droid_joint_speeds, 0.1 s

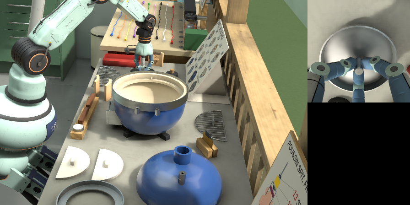R joints -44 36 85 -9 51 -40, 385 397 29, 0 1 -100, 1 100 1, 7, tips 0 -12 146, 10 6 146, -10 5 145. Torso joints 160. Base. Camera 482 -1634 901, -1 89 -46, 100 5 6

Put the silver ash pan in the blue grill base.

[0.04, -0.29, 0.06, 0.03, 0.22, -0.09, 0.89, 0.000, 0.000, 0.000, 0.000, 0.000, 0.000, 0.000, 0.000, 0.000, 0.000, 0.000, 0.000, 0.00]
